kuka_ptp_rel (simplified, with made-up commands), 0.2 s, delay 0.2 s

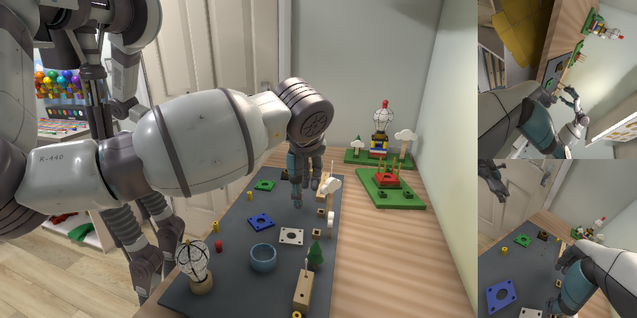R joints 42 41 -41 97 76 -70 -43, 630 -158 98, 1 -1 -100, 25 97 0, 66, tips 22 15 153, 30 101 155, 6 101 155. L joints -33 19 0 119 128 -44 40, 318 127 146, 30 -72 62, -69 29 66, 119, tips 21 14 152, 30 -130 154, 6 -130 154. Torso joints 563. Base. Camera 632 -689 415, -26 88 -40, 96 25 -7

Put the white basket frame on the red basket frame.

R: PTP_REL {A1 -0.79, A2 1.01, A3 0.15, A4 -1.63, A5 2.48, A6 -1.35, A7 -6.83}
R: GRIP(66.0)
